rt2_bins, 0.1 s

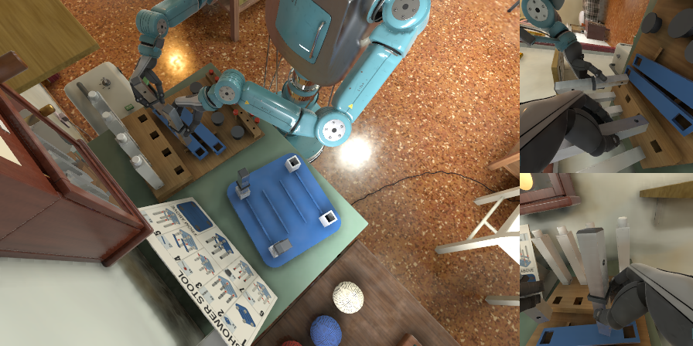R 600 -112 908, 4 73 -68, 96 -22 -18, 19, tips 14 29 124, 20 62 126, 4 63 125. L 593 30 938, 62 23 -75, -30 95 5, 19, tips 16 -29 124, 21 -63 125, 4 -63 125. Base. Camera 703 449 1732, -25 -21 -95, -78 62 7

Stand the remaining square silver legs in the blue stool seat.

0 125 130 133 124 131 126 244 128 128 128 128 128 128 128 128 128 123 130 131 128 127 134 244 128 128 128 128 128 128 128 128 128 128 128 128
